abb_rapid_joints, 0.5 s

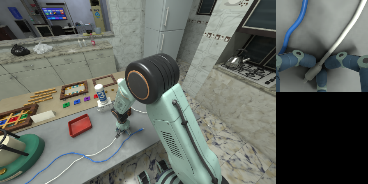R joints -19 27 119 -8 25 4, 371 135 -2, 0 0 -100, 93 37 0, 16, tips 0 -19 132, 11 7 132, -14 8 132. Torso joints 225. Base. Camera 50 175 678, 66 -31 -68, -42 -91 0
MoveAbsJ [-18.7,26.7,119.5,-8.1,24.8,4.3], vmax, fine, tool0;
g_MoveTo 16.3;
Set_thumb [0.0,-19.3,131.8];
Set_index [11.4,6.8,131.7];
Set_middle [-13.9,7.5,131.9];
Set_torso [225.1];
Set_base [0.0,0.0,0.0];

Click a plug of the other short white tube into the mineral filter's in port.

MoveAbsJ [-18.6,27.0,119.4,-8.1,24.6,4.1], vmax, fine, tool0;
g_MoveTo 13.6;
Set_thumb [0.0,-20.3,132.4];
Set_index [6.0,3.4,132.8];
Set_middle [-14.8,7.9,132.2];
Set_base [-0.2,0.0,0.0];
